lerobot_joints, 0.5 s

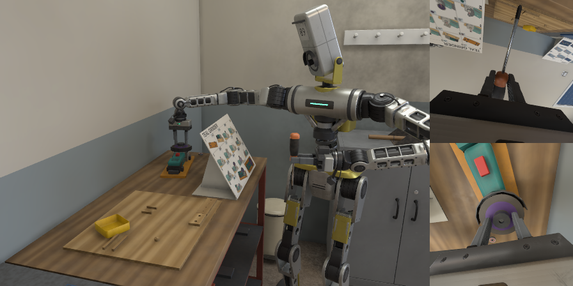R joints 109 106 -110 71 -94 87 -62, 215 -691 106, 0 0 -100, 46 -89 0, 45. L joints 61 63 -91 128 -85 -15 149, 409 46 216, 50 -87 0, 87 50 0, 26. Torso joints 467. Base. Camera 1433 539 584, -74 -61 -27, -63 77 -1
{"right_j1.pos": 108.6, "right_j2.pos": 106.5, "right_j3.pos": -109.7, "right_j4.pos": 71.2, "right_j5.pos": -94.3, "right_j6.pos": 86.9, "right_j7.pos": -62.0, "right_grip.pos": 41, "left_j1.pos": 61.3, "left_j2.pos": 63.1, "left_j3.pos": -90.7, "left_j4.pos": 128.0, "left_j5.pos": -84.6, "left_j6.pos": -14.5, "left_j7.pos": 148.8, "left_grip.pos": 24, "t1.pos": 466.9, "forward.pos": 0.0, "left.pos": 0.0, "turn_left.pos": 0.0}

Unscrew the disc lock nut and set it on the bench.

{"right_j1.pos": 109.6, "right_j2.pos": 106.6, "right_j3.pos": -110.3, "right_j4.pos": 71.3, "right_j5.pos": -94.9, "right_j6.pos": 87.0, "right_j7.pos": 4.9, "right_grip.pos": 41, "left_j1.pos": 61.3, "left_j2.pos": 63.1, "left_j3.pos": -90.7, "left_j4.pos": 127.9, "left_j5.pos": -84.6, "left_j6.pos": -14.5, "left_j7.pos": 148.8, "left_grip.pos": 1, "t1.pos": 466.8, "forward.pos": 0.0, "left.pos": 0.0, "turn_left.pos": 0.0}
